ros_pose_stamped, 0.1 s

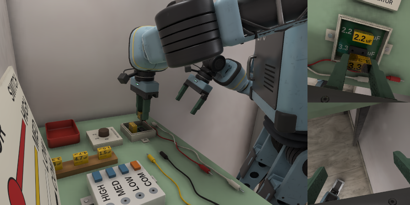R 311 -127 57, 45 12 -89, 60 -78 19, 110. L 447 79 71, 2 -1 -100, 68 -73 2, 33. Base. Camera 284 711 323, 19 -93 -31, -98 -21 5
right_pose: {position: {x: 0.3107, y: -0.1270, z: 0.0571}, orientation: {x: 0.912, y: 0.334, z: 0.238, w: 0.019}}
right_gripper: {position: 0.1100}
left_pose: {position: {x: 0.4471, y: 0.0794, z: 0.0708}, orientation: {x: 0.930, y: 0.368, z: 0.010, w: 0.008}}
left_gripper: {position: 0.0327}
base: {forward: 0.0000, left: 0.0000, turn_left: 0.000}

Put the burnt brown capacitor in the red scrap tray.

right_pose: {position: {x: 0.3107, y: -0.1269, z: 0.0570}, orientation: {x: 0.912, y: 0.334, z: 0.238, w: 0.019}}
left_pose: {position: {x: 0.4687, y: 0.0910, z: 0.0958}, orientation: {x: 0.918, y: 0.396, z: 0.021, w: 0.022}}
left_gripper: {position: 0.0004}
base: {forward: -0.0002, left: -0.0001, turn_left: 0.000}
